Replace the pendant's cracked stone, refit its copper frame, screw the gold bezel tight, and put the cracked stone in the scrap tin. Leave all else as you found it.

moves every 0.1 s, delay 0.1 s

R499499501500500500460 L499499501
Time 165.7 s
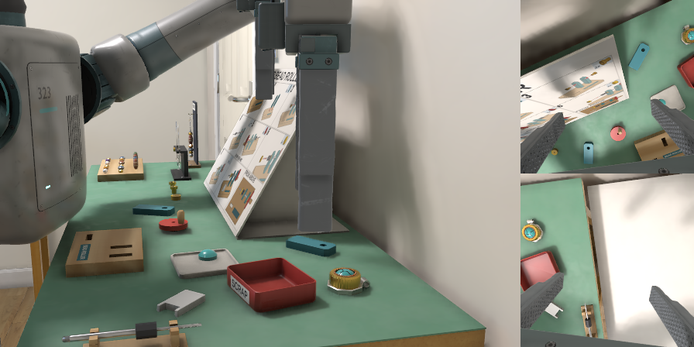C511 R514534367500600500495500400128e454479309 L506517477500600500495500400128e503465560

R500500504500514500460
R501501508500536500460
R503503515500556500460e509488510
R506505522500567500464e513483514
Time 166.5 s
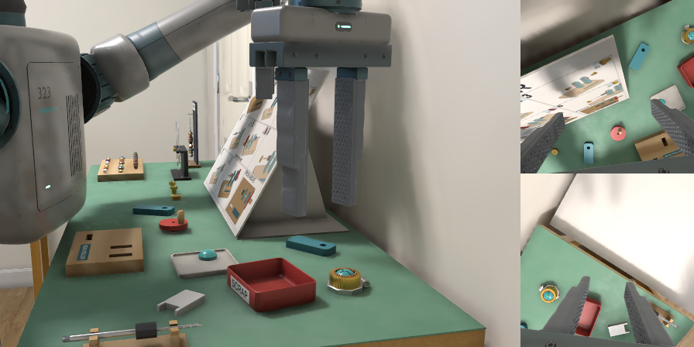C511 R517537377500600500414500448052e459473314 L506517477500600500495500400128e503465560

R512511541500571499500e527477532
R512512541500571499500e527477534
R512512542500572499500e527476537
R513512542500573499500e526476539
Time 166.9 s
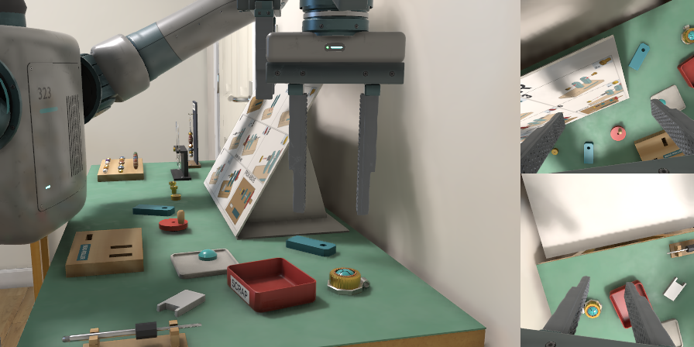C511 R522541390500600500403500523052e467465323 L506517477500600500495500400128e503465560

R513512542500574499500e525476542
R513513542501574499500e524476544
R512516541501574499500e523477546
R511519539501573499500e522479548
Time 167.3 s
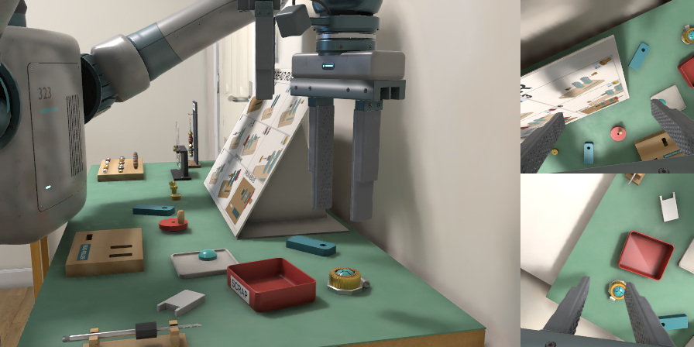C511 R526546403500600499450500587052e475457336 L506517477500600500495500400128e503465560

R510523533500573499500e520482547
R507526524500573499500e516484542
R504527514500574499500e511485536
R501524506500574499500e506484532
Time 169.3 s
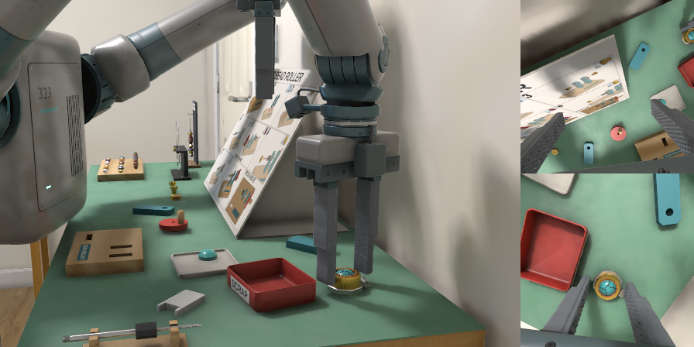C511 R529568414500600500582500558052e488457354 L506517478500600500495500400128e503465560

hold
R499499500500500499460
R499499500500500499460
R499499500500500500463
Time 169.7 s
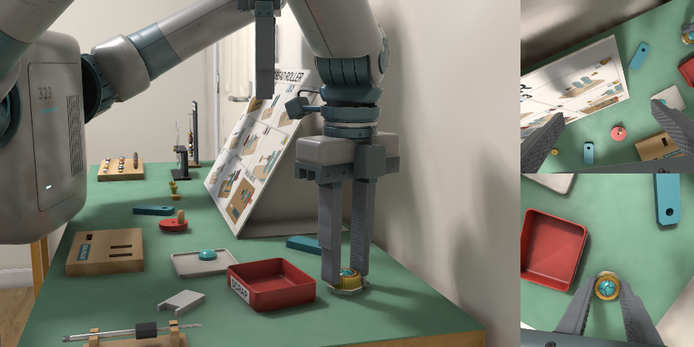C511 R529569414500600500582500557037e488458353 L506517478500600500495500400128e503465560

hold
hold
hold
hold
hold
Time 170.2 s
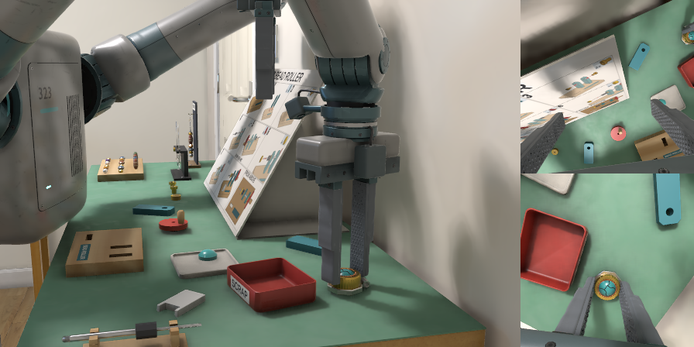C511 R529569414500600500582500557037e488458353 L506517478500600500495500400128e503465560

R498498501
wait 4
R499507500e506511496
R499515500500496499500e510525489
R499515500500477500500e513539479
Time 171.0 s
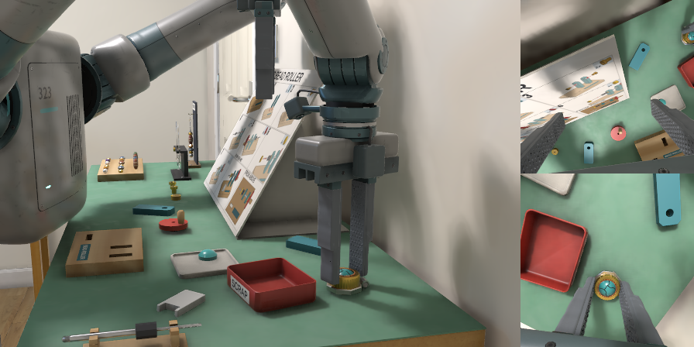C511 R529569414500600500582500558037e489458353 L505517478500600500495500400128e503465560

R499516500500455500500
R499515499500437501500
R499512499501432501500
R499506499501448501500
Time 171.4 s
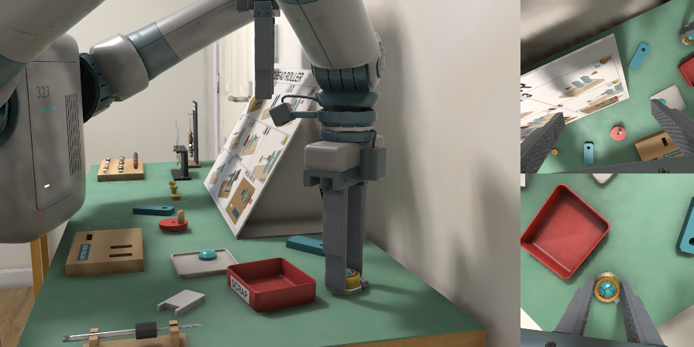C511 R529570414501600499547500588037e491467347 L505517478500600500495500400128e503465560

R499501499500465501500
R499500500500464501500
R499500500500451501500e503511496
R499500500500436500500
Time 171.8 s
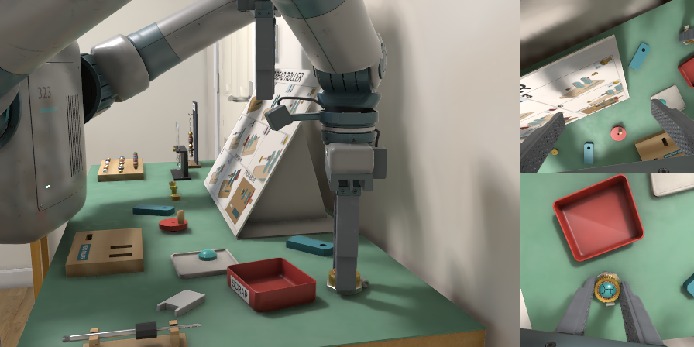C511 R529570414500600500501500600037e492472344 L506517478500600500495500400128e503465560

R499500500500429500500
R498500500500426500500e503516494
R498500500500426501500
R499500500500426501500
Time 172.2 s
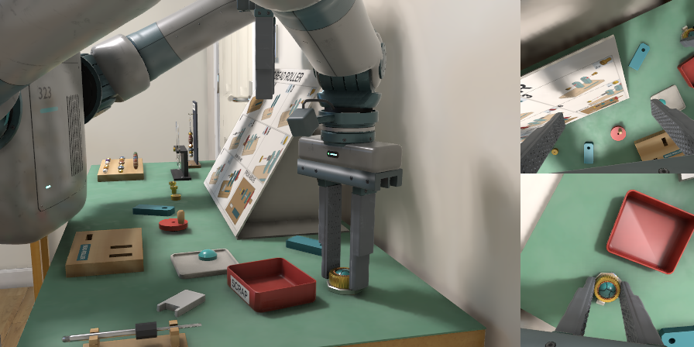C511 R529570414501600500439500580037e492476342 L506517478500600500495500400128e503465560

R499500500500426500500e504515497
R499500500500425500500
R499500500500425500500
R499500500499425500500e504514498
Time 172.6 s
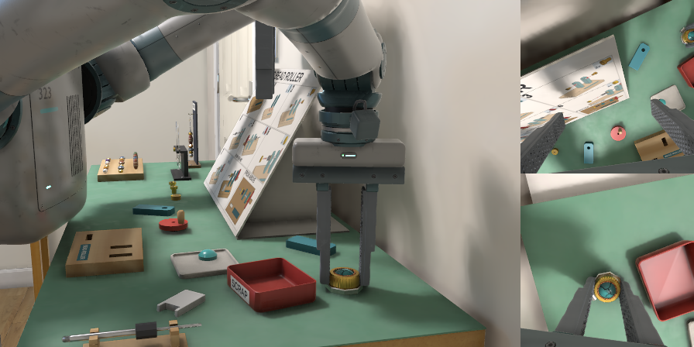C511 R529570414500600500400500500037e493481340 L506517478500600500495500400128e503465560

R499500500499426500500
R499500500499426500500e503511498
R498500500500426500500
R499500500500425500500e503511499
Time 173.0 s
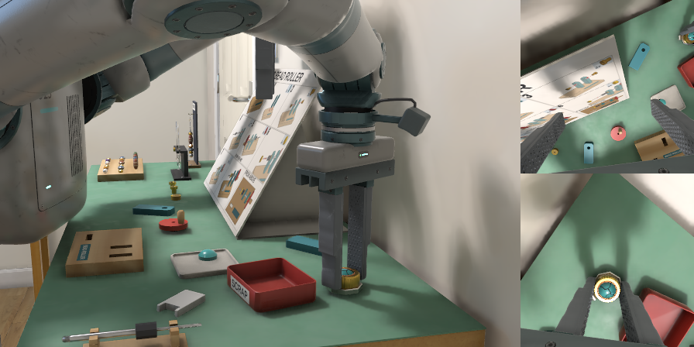C511 R529570414501600500425501434037e493485339 L506517478500600500495500400128e503465560

R499500500499425500500
R499500500499425500500
R499500500499426500500e503511500
R499500500500426500500
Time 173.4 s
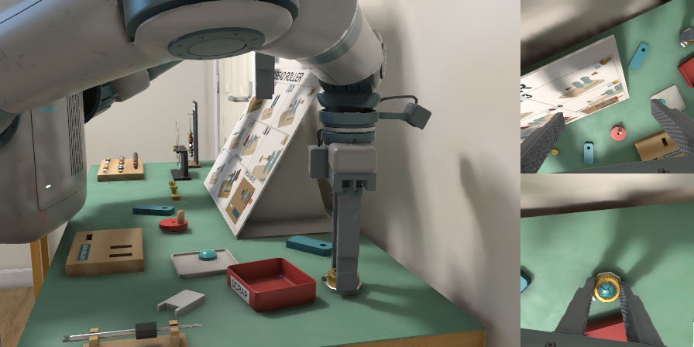C511 R529570414500600500508500400037e494488338 L506517478500600500495500400128e503465560

R499500500500429500500e502508500
R499496500500448500500
R499492500500470499510
R499491501500488499508
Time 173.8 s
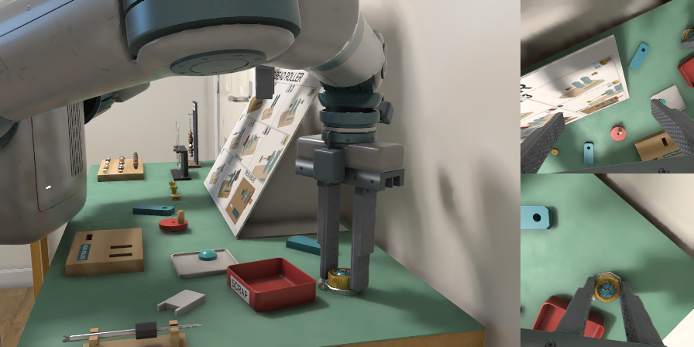C511 R529570414500600500571500429038e494491337 L506517478500600500495500400128e503465560

hold
hold
R500499500500504500500
R500499500500524500500
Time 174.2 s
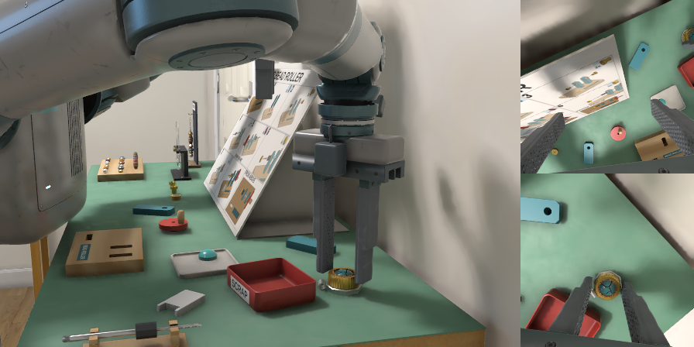C511 R529568414500600500575500434045e494490337 L506517478500600500495500400128e503465560

R499499500500546500500
R499499501500564500500e500492503
R499499501500572500500
R499499500500575500500e500489505
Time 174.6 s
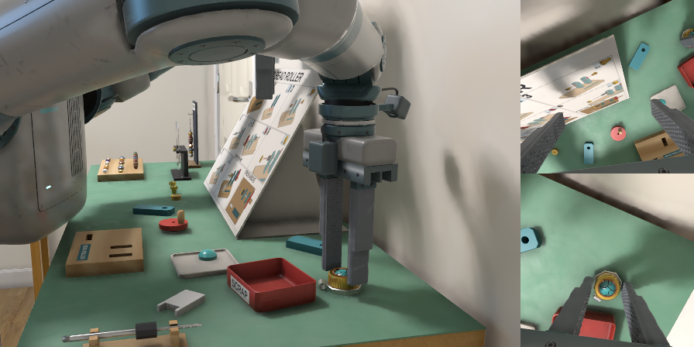C511 R529568414500600500535500406045e494489337 L506517477500600500495500400128e503465560

R499499500500575500500
R499499500500576500500e499488504
R499500500500576500500
R499499500500576500500
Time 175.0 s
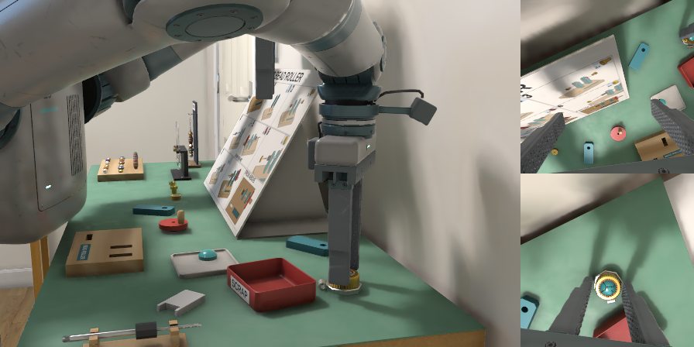C511 R529568414500600500455500411045e493485338 L506517478500600500495500400128e503465560

R499499500500576500500e499488505
R499499500500576500500
R499499500500576499500
R499499501500576499500e499488506
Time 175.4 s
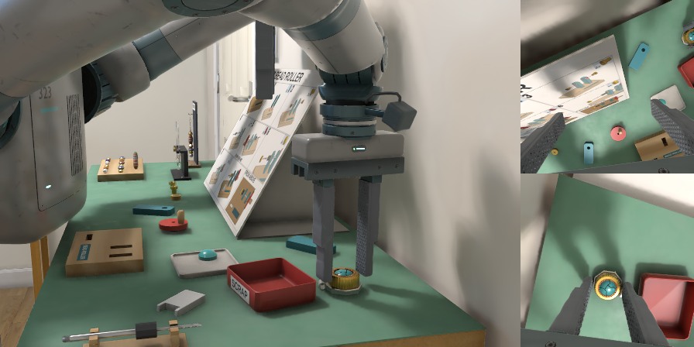C511 R529568414500600500403500474045e493481340 L506517478500600500495500400128e503465560

R499499501500576499500
R499499501500576500500e498484507
R499499500500576500500
R499499500500576500500
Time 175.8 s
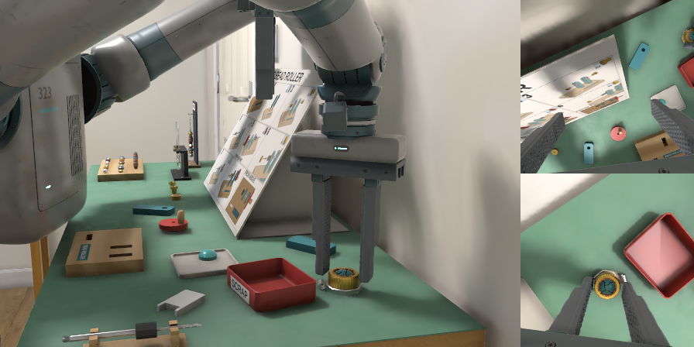C511 R529568414500600500416500555045e492477341 L506517478500600500495500400128e503465560

R499499500500576500500e498484508
R499499500500576499500
R499499500500576499500
R499499500500576499500e497482511
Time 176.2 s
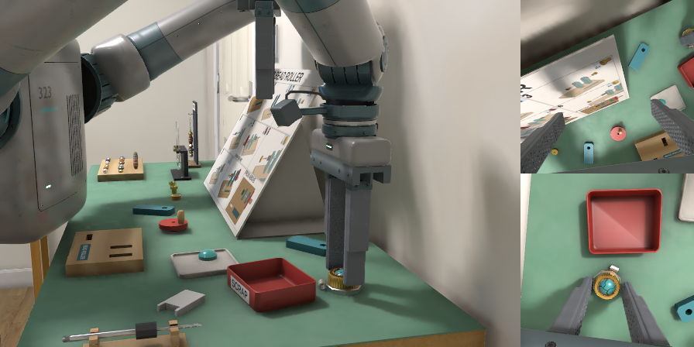C511 R529568414500600500485500599045e491472344 L506517478500600500495500400128e503465560

R499499500500572500500
R499499500500552500500
R499499501500530500500
hold
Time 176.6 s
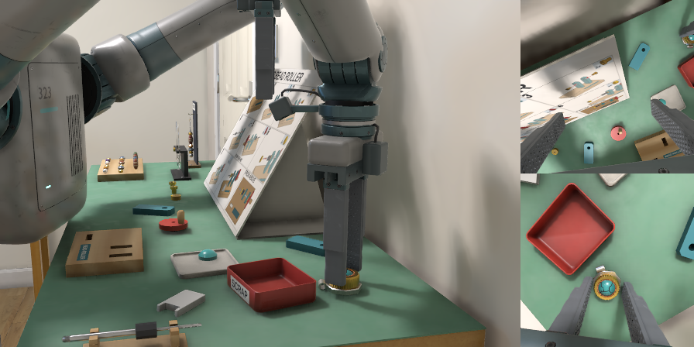C511 R529568414500600500553500585045e490466346 L506517478500600500495500400128e503465560

R499499500500504500460
R499499500500501500460
R499499500500500500461
hold
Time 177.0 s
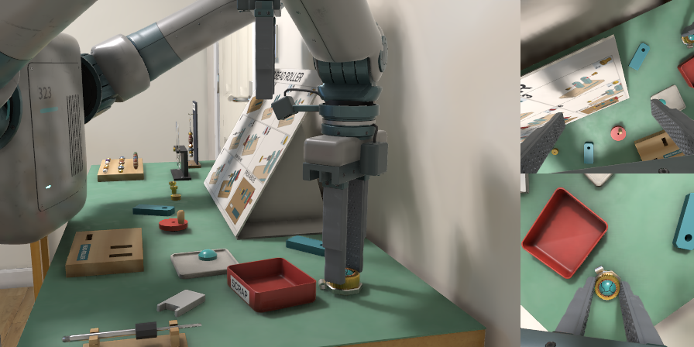C511 R529568414500600500559500581036e490465347 L506517478500600500495500400128e503465560

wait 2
R499502500
R499504501500496500500e505513496
R499505500500476500500e507522491
R499505500500454500500
R499505500500436500500
R499505500500428500500
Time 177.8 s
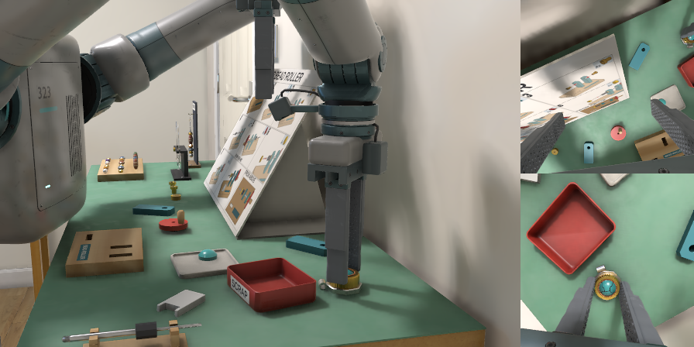C511 R529568414500600500541500591036e491469345 L505517478500600500495500400128e503465560

R499505500500425500500e505521493
R499505500500424500500e504519493
R499505500500423500500e504518494
R499505500500423500500e505519495
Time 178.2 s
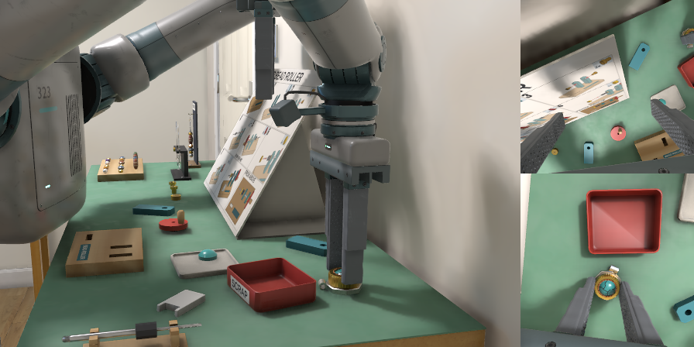C511 R529568414500600500464500593036e492475342 L505517478500600500495500400128e503465560

R499505500500423501500e505518496
R499505500500424500500e504517496
R499505500500424500500
R499505500500423500500
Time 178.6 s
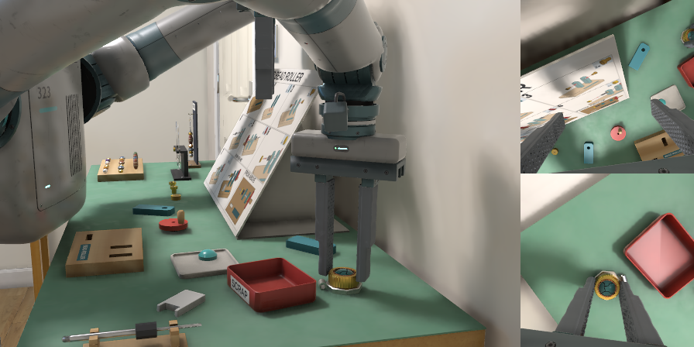C511 R529568414500600500411500545036e492480340 L505517477500600500495500400128e503465560

R499505500500423500500e504517497
R499505500500423500500e504515498
R499505500500423500500e504514499
R499505500500423500500e504515498
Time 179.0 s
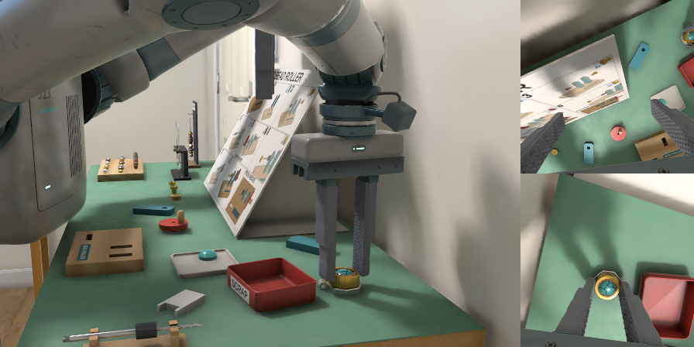C511 R529568414500600500407500464036e493484339 L506517478500600500495500400128e503465560

R499505500500423500500e504516498
R499505499500423500500e503514498
R499505499500424500500
R499505499500424500500
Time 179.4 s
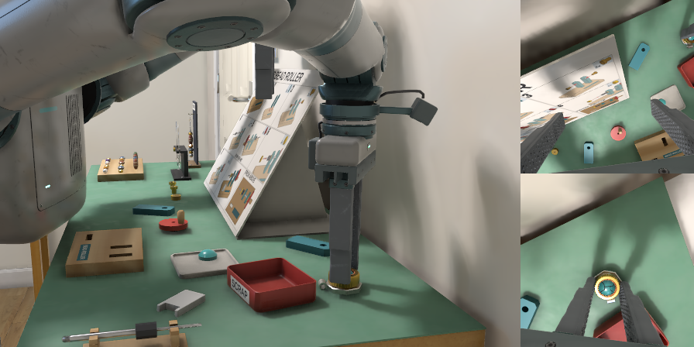C511 R529568414500600500475500403036e494487338 L505517478500600500495500400128e503465560

R499505499500423500500e503513499
R499505499500427500500
R499502500500446500500
R499499500500469499510
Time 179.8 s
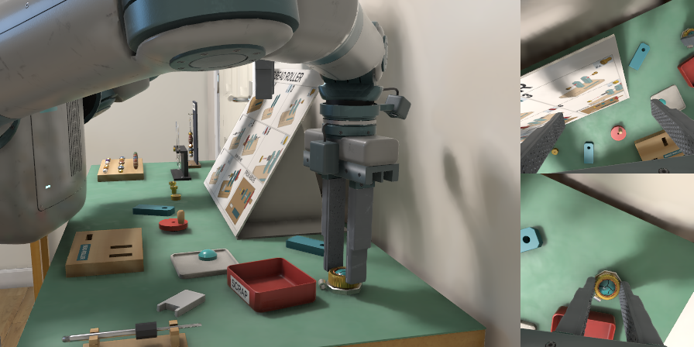C511 R529568414500600500554500416036e494491337 L505517478500600500495500400128e503465560

R499498499500487500509
hold
hold
R498498501500503499500
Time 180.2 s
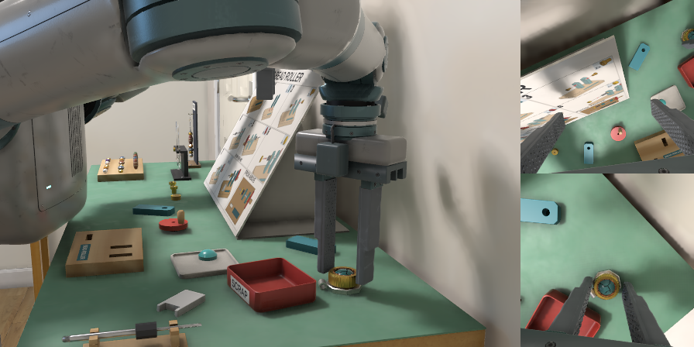C511 R529568414500600500575500433045e494492337 L506517477500600500495500400128e503465560

R499499501500523499500
R499500501500546500500e501494504
R499499500500564500500
R499499500500572500500
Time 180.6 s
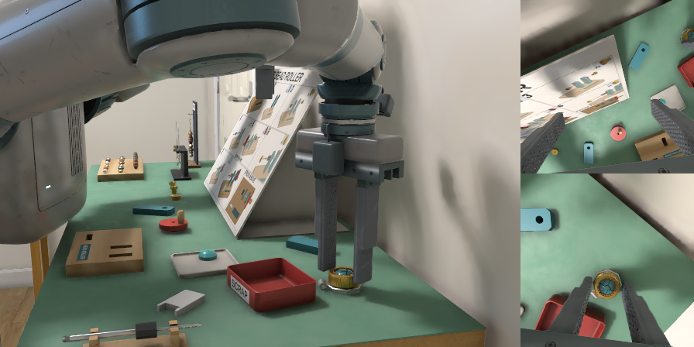C511 R529568414500600500560500420045e494491337 L506517478500600500495500400128e503465560

R499499500500575500500e500490505
R499499501500576500500
R499499500500576500500
R499499500500576500500e499489504
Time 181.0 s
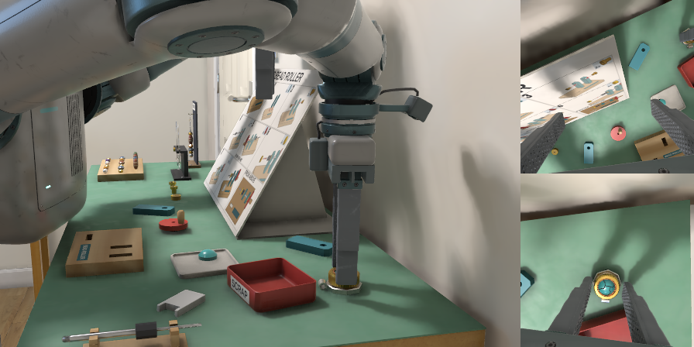C511 R529568414500600500484500401045e493487338 L506517478500600500495500400128e503465560

R499499500500576500500
R499499500500576500500
R499499500500576500500e499488505
R500499501500576499500
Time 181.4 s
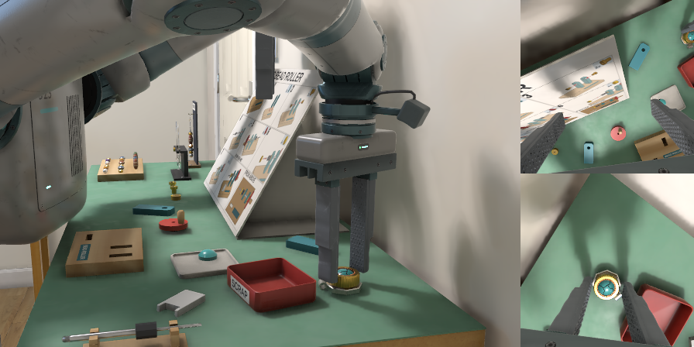C511 R529568414500600500422500437045e493484339 L506517478500600500495500400128e503465560

R499499500500576500500
R499499501500576499500e499487506
R499500500500576500500
R499499500500572500500e499486507
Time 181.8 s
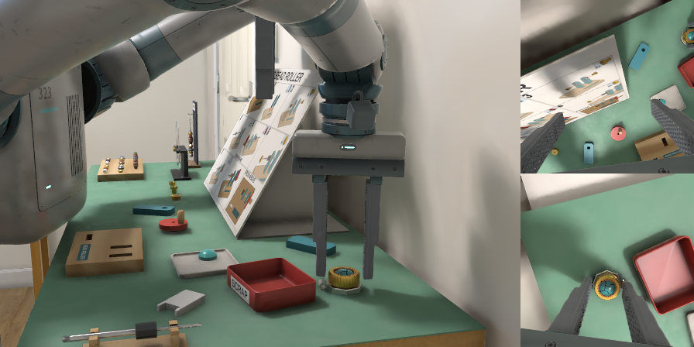C511 R529568414500600500403500526045e492480340 L506517478500600500495500400128e503465560

R499499500500552500500
R499499500500530500500
hold
R499499500500504500460
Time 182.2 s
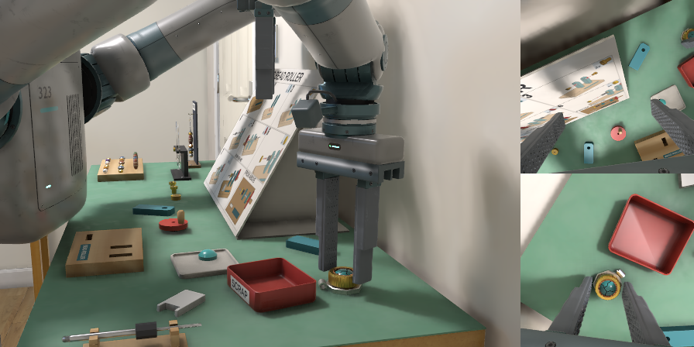C511 R529568414500600500436500577045e492476341 L506517478500600500495500400128e503465560

R499499500500501499460
R499499500500500499463
hold
hold
